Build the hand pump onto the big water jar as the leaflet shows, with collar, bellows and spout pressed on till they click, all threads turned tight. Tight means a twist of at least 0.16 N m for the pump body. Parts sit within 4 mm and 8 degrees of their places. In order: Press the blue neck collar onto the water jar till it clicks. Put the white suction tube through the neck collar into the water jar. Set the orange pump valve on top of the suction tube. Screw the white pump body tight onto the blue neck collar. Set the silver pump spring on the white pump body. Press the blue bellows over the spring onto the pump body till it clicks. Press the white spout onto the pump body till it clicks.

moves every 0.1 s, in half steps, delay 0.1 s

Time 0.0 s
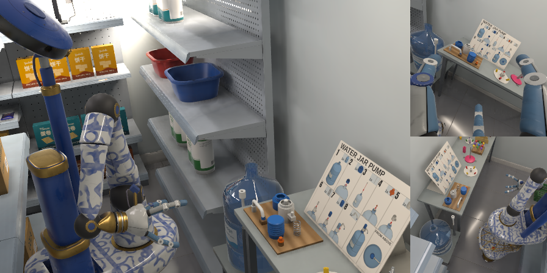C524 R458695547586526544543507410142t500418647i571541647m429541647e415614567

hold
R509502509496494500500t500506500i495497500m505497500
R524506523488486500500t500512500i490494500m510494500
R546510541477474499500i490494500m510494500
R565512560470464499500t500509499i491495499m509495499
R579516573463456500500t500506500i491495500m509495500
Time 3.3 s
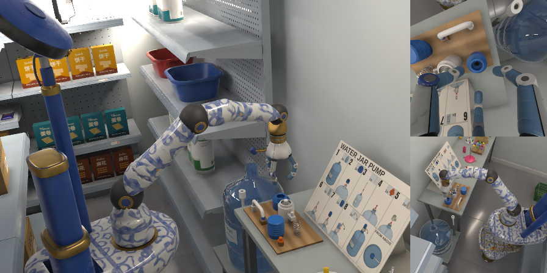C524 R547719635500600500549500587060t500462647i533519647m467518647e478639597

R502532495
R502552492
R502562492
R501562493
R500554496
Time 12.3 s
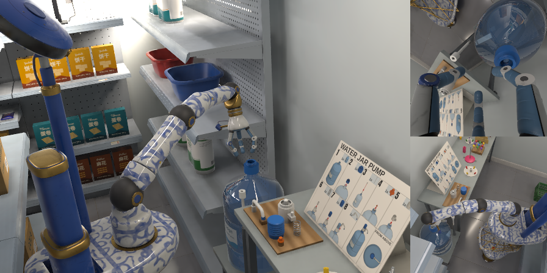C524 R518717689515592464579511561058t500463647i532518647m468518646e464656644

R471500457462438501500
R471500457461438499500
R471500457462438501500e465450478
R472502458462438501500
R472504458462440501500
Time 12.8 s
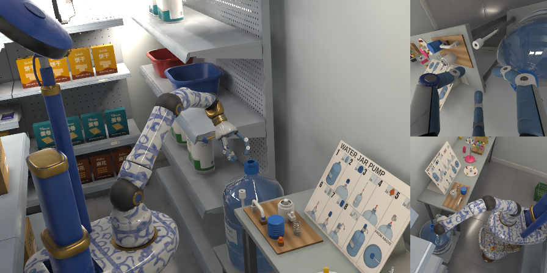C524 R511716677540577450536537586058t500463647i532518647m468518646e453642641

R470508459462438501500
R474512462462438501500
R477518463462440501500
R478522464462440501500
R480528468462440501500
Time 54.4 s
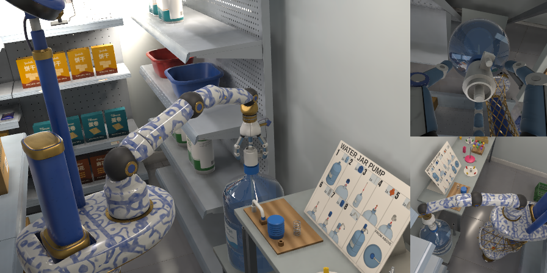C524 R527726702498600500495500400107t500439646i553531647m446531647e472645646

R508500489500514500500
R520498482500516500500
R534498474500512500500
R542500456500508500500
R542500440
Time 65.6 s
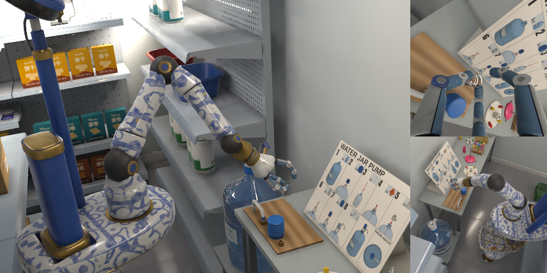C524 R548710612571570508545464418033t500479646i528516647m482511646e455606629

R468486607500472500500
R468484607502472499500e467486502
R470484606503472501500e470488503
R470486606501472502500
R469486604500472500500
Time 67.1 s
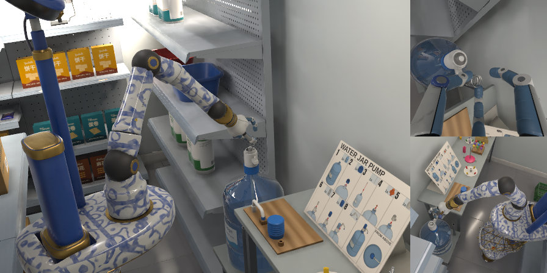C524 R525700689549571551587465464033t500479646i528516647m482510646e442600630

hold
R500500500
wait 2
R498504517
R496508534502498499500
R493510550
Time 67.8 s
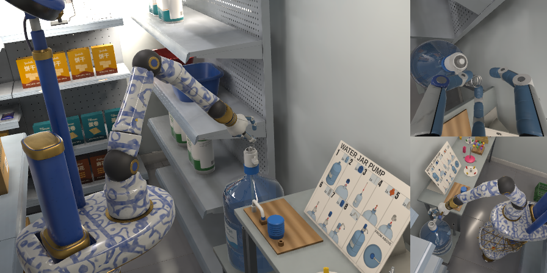C524 R525700691549570551587465465033t500479646i528516647m482510646e442600630

R493512554503500498500
R495518540
R498526522
R499532507
R501536502
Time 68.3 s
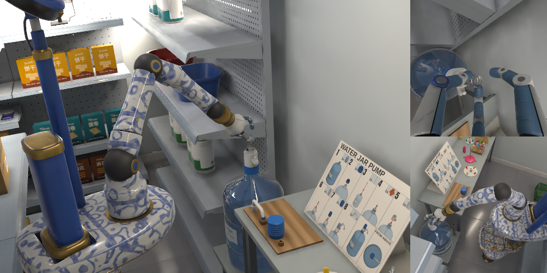C524 R524705701549569552587465465033t500479646i528516647m482510646e441606638

R500532500
R500522500
R500512500
R500504500
hold
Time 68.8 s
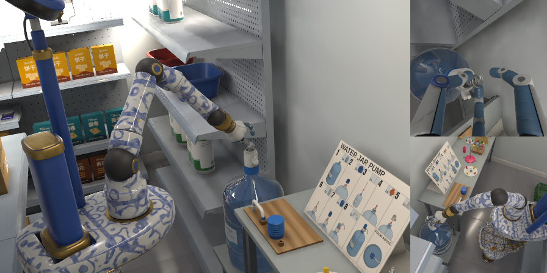C524 R524711701550569553587465464032t500480646i528516647m483511646e441611643

hold
Rt500499500m499500501
R499500498t500501500m501500500
R499498498t500499500i501501500m499500500
Rt500498500i502501500m499500499
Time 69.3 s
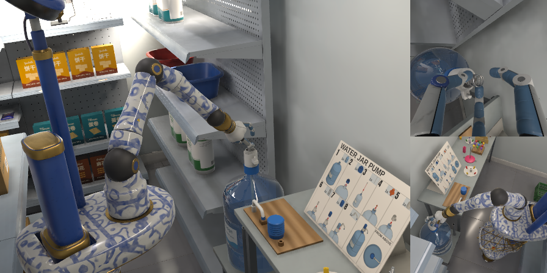C524 R524711701550569553587465465033t500479646i528516647m483512646e441611644

R499498498t500497500i503502500m498501500
R496494497t500497500i503502500m497501500
R490482490t500489500i507504500m490505501
R482472480t500484500i511506500m485508501
R481468465499506503500t500482500i513507500m483509500e478468473
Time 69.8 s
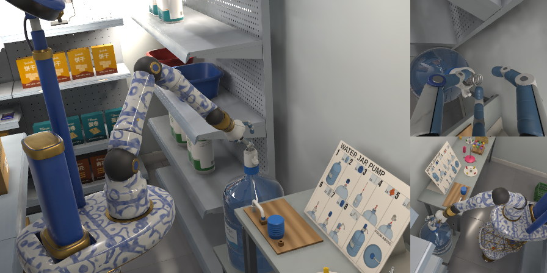C524 R522709700550569553587465464047t500471646i533519647m477514646e440609642

R484474454501514506500i508505500m488506500
R497488437503528514500i503502500
R510506419506542519500i499500500
R519514402507554526500i497498500
R520518395507560528500i496498500
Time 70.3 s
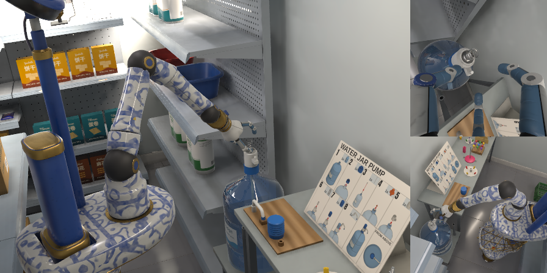C524 R521706684553573543579475444074t500456646i542524647m463522646e437601634

R519518391507560528500
R519520391507560528500
R519520391508562530500
R519518391508562530500
R519518391507560528500e551496431
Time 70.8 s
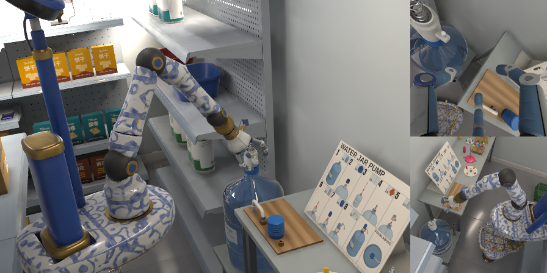C524 R527711655550585519541496409072t500456646i539522647m462522646e447597620

R519518391507560528500
R521518390508560527500
R521518390509560529500
R522518392508560530500
R523520389508560530500
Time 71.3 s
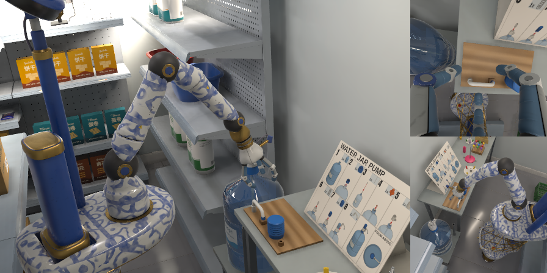C524 R531716627533595503488507401072t500456646i538522647m462522646e459597604

R523520389507560528500
R521518390507560528500e546526451
R520516395507556526500
R520516404506552524500
R515512428504538519500
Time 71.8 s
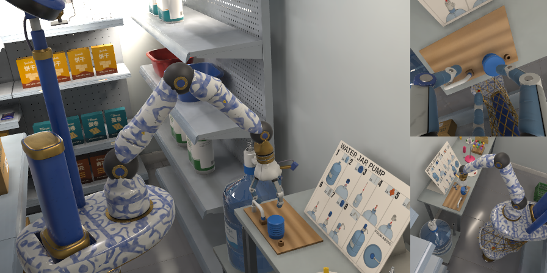C524 R536721599508600499438504421072t500456646i538522647m462522646e470603592

R509508454501526511500
R503502477500512504500
hold
hold
hold
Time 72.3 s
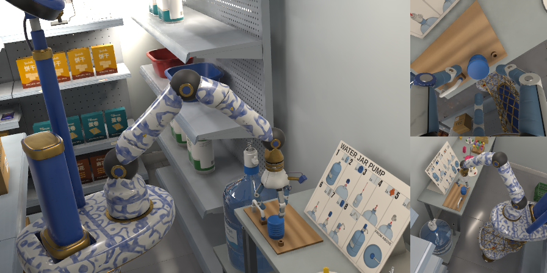C524 R538722590500600500426500432072t500456646i538522647m462522646e475607588

hold
R499520503
R499542503500502500500
R499556503
R501558502
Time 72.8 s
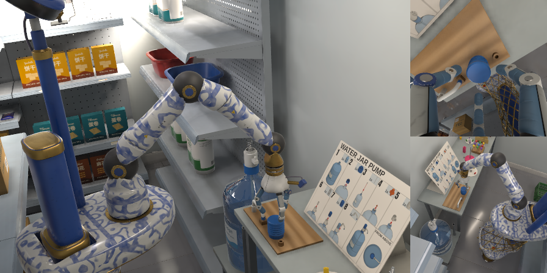C524 R538728591500600499426500433072t500456646i538522647m462522646e477609588

R498552501
R500540500
R500522500
hold
hold
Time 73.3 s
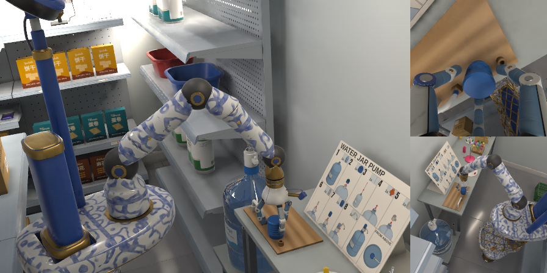C524 R538738591500600500426500433072t500456646i538522647m462522646e483615589

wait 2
Rt500503500i498498500m502499500
Rt500505500i496497500m504498500
Ri496497500
Rt500505500i495498500m504498500
Rt500505500i495498500m504498500
Rt500505500i495498500m504498500
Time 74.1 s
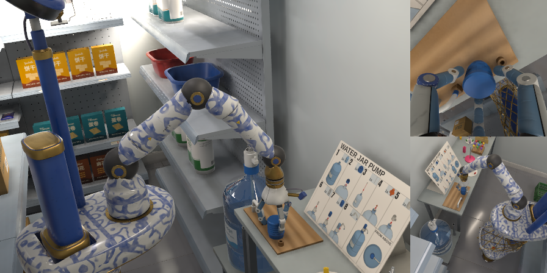C524 R538738591500600500426500433061t500462647i534519647m466520647e483615589

Rt500505500i495497500m504497500
Rt500505500i495497500m504497500
Rt500505500i495497500m504497500
Rt500500501i498499500m501499500
Rt500508497i490494496m510494496
Rt500516494i480488491m520488492
R500496500t500523490i472484485m528484486
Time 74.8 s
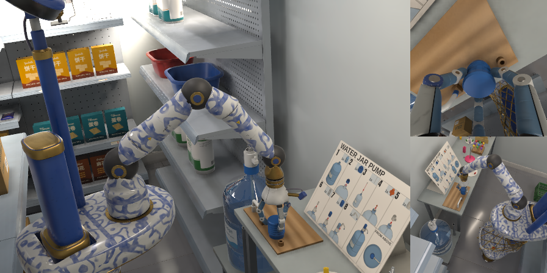C524 R538737591500600500426500433049t500468647i528516647m471516647e483615589

R500480500t500521491i473484486m527485487
R500458500
R498430501i474484487e469464490
R499408503e457456489
R496398514500494500500
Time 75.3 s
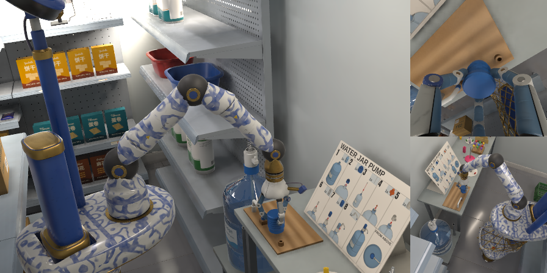C524 R538730591500600500426500433046t500470646i527516646m472516646e479611588

R494398531501488502500
R490412556501480502500
R488430578501474502500
R485452596500470500500
R482470604500468500500
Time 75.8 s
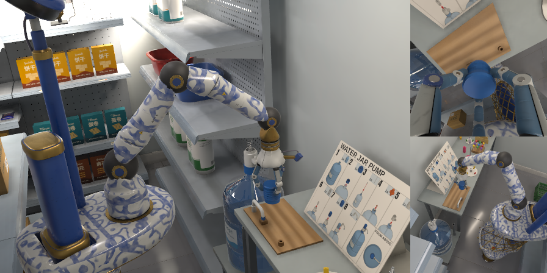C524 R536706601500600500435500424046t500470646i527516646m472517646e467601591

R481482606501470502500
R481488609501470502500
R481490609500470500500
R481488609500470500500e504508532
R481488609500470500500i474486487m526483487
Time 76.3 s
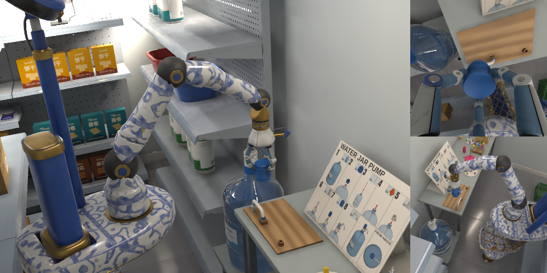C524 R531701629500600499459500409046t500470646i527516646m472517646e465600601

R482488608500470500500
R482488611503470501500
R481488609503470501500
R480488607500470500500
R480490607500470500500
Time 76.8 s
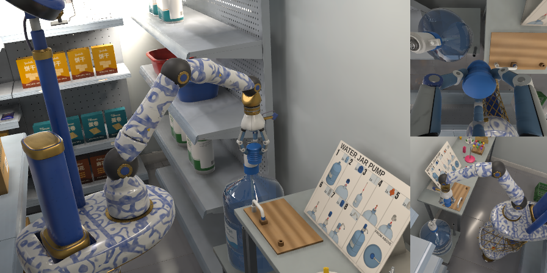C524 R526698657500600500485500401046t500470646i526516646m472516646e467605611

R481490606502470499500
R481488606502470499500
R481488602502472499500e511546553
R484490591500476500500e511548549
R490494568500482500500
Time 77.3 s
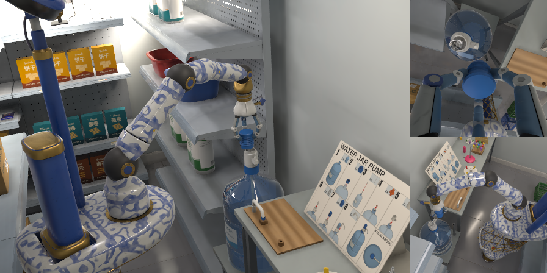C524 R521695685500600500512500401046t500470646i526516646m472516646e469614625

R492496543502488499500
R494498522502494499500i475484487m527485487
R498498505
hold
hold
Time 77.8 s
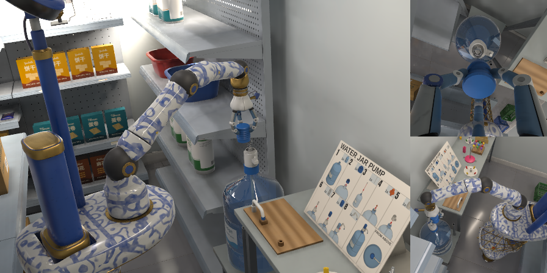C524 R519694695500600500521500402046t500470646i527516646m472516646e470621632

hold
R512502514
R525506529498500501500
R530512538
R527518533
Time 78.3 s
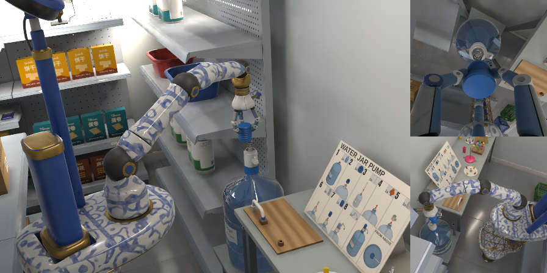C524 R522694698500600500521500402046t500470646i527516646m472517646e471626635

R515526519499500498500
R507536508
R501548502m526483487
R502554499
R502550499
